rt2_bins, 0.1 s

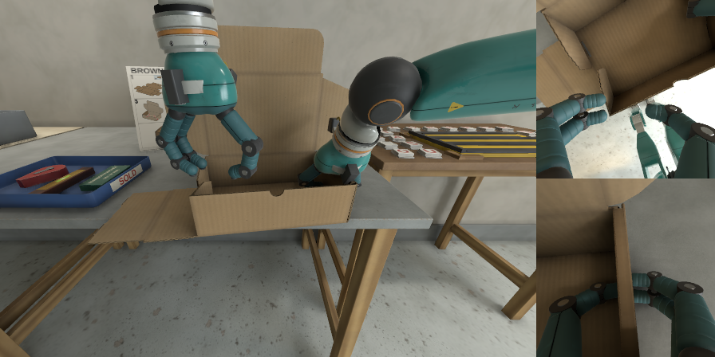R 571 -117 11, 55 6 -84, 10 -99 0, 4, tips 0 -10 128, 12 11 130, -12 12 129. L 450 75 100, 6 -4 -100, -37 -93 2, 47, tips 0 33 129, 12 -32 131, -12 -30 130. Base. Head 0 26. Camera 195 0 219, 90 0 -44, 0 -100 0

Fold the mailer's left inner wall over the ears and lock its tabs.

0 128 128 128 128 128 128 255 128 128 128 128 128 128 128 128 128 128 138 131 121 131 153 160 128 128 128 128 128 128 128 128 128 128 128 128 128 128
